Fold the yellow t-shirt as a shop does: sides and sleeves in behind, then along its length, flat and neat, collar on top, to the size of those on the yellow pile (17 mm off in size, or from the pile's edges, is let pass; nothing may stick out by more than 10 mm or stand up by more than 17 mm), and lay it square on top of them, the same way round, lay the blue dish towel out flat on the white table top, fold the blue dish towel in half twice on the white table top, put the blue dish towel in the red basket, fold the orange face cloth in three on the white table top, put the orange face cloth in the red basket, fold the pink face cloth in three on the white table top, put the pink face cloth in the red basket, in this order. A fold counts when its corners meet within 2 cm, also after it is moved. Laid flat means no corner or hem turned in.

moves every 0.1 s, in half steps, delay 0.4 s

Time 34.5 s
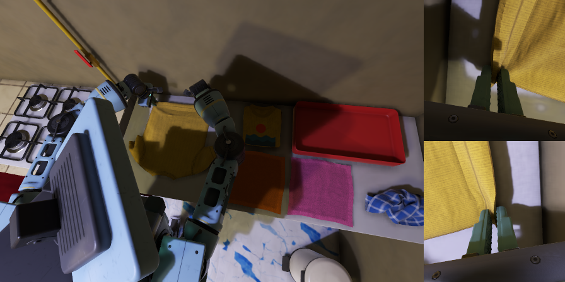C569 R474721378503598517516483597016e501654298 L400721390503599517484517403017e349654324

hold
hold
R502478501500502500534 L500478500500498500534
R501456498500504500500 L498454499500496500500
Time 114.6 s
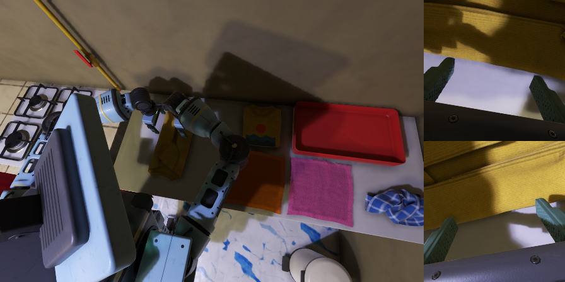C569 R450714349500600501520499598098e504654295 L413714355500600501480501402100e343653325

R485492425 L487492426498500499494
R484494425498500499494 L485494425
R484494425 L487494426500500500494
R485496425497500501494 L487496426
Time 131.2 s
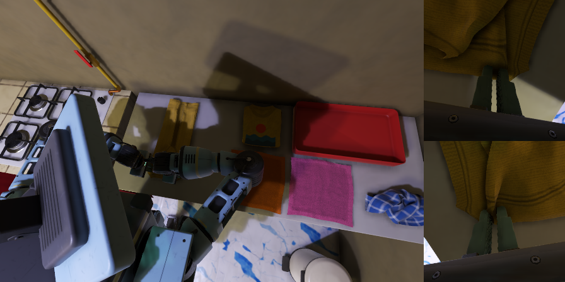C569 R439725293500600500519500598009e515664285 L403724300499600500480500402008e330664323

hold
hold
L498508499
hold
L498506499
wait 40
L500498500
L500488500
L502476501
L505468504
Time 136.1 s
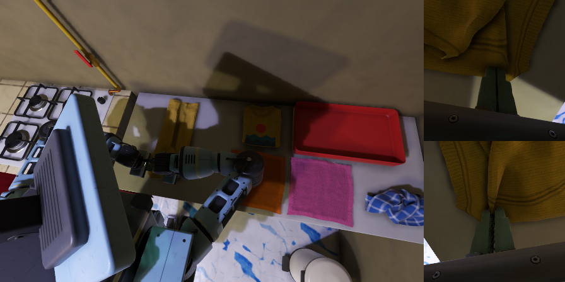C569 R439725293500600501519499598004e516664285 L403724300500600500480500402000e330664323

L510476507
L510488507
L508494506
L503498503
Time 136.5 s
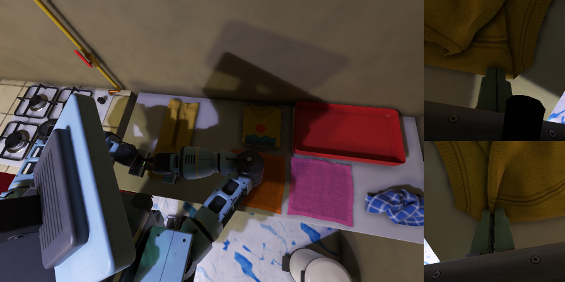C569 R439725293500600501519499598004e516664285 L403721300499600500480500402000e330663323

hold
R500500500500500500500 L500500500
hold
hold
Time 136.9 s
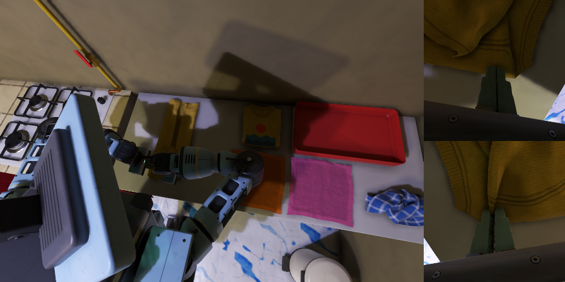C569 R439725293500600501519499598004e516664285 L405718301499600500480499402000e331661324

hold
hold
L500502500500500500538
L501504503
L501506503
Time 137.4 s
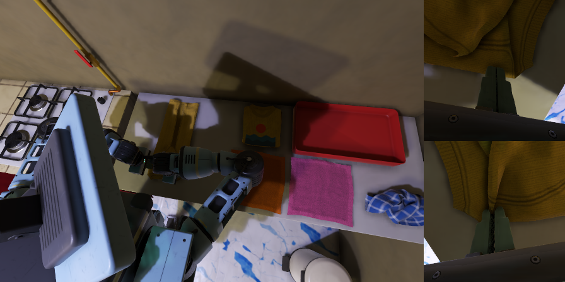C569 R439724293500600501519499598004e516664285 L405718302499600500480499402000e331661324

L501506503
L499506502501500498500
L499504502
hold
hold
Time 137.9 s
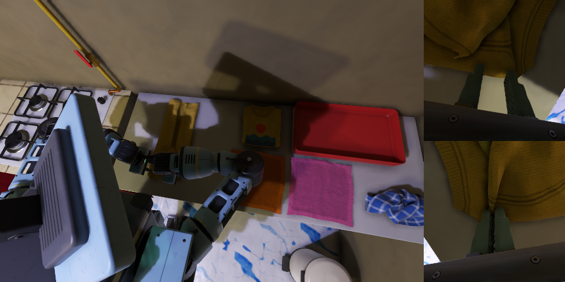C569 R439724293500600501519499598004e516664285 L405719302499600500480499402036e331661324

hold
L502512496
L504520491
L503516493
hold
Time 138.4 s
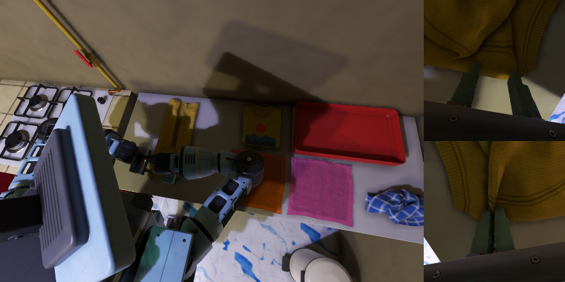C569 R439724293500600501519499598004e516664285 L405719302500600500480500402038e331661323

hold
hold
hold
L500502500
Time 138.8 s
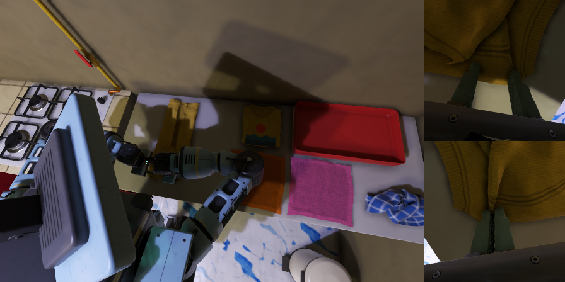C569 R439724293500600501519499598004e516664285 L405722301500600500480500402038e332663323

L500504500
L500506500
L500508500
L500508500
L500508500
L500508500
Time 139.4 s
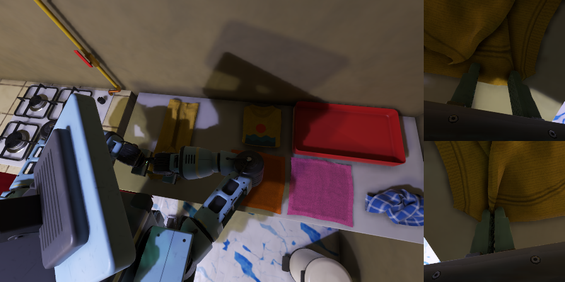C569 R439724293500600501519499598004e516664285 L405723301500600500480500402038e332664323

hold
L500506500
hold
hold
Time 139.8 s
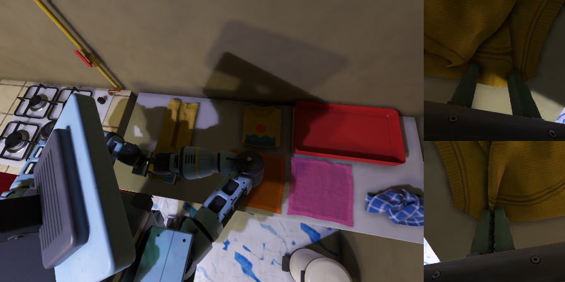C569 R439724293500600501519499598004e516664285 L405724301500600500480500402038e332664323

hold
hold
L500508500500500500497
L500506500500500500508
L501506498499500502497
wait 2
L498508499498500499497
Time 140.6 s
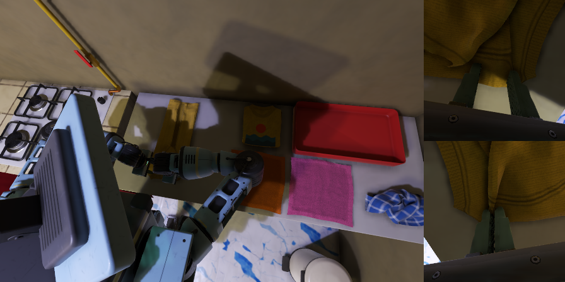C569 R439724293500600501519499598004e516664285 L405724301500600501480501402036e332664323

hold
L498506499500500500497
hold
L500508500498500499497
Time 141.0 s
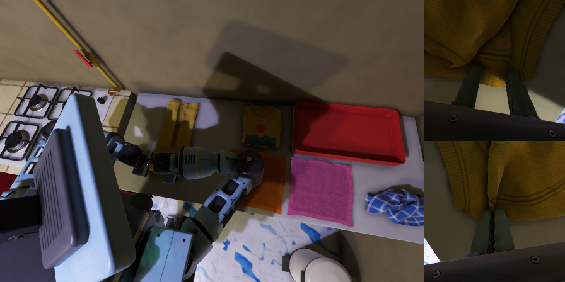C569 R439724293500600501519499598004e516664285 L406724301500600501480500402030e332664323

hold
L498506499499500502497
hold
L498508499500500500497
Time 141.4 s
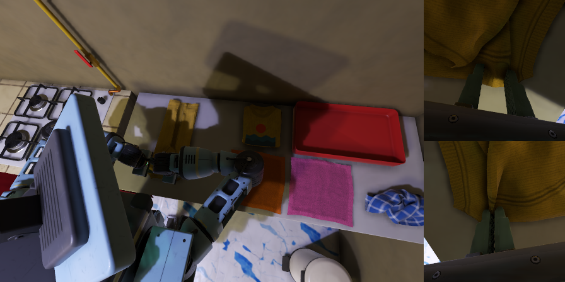C569 R439724293500600501519499598004e516664285 L406724301500600501480501402026e332664323

hold
L499506497498500499497
hold
L500508500499500502497
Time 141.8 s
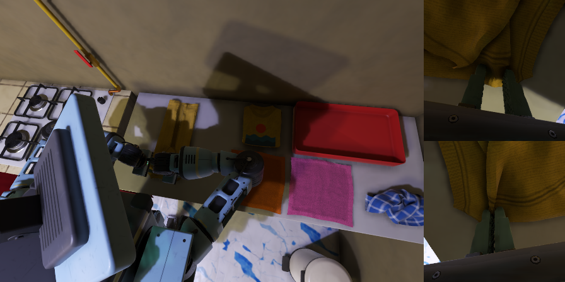C569 R439724293500600501519499598004e516664285 L406724301500600501480501402021e332664323

hold
L498508499500500500497
hold
L498506499497500501497
